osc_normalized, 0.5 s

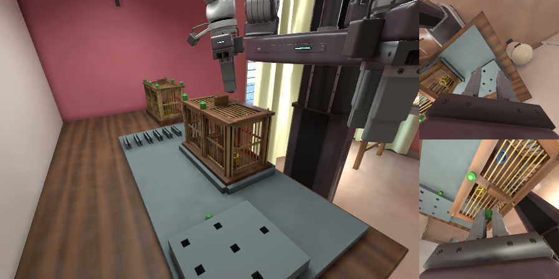R 334 0 1044, -11 10 -99, -71 -71 0, 17. L 366 341 1045, 0 0 -100, 71 71 0, 34. Base. Camera 650 434 1137, -45 -79 -43, -86 51 -3

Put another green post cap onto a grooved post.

[-0.316, 0.481, -0.112, 0.000, 0.000, 0.000, 1.00, 0.000, 0.002, -0.001, 0.000, 0.000, 0.000, 0.27, 0.000, 0.000, 0.000]
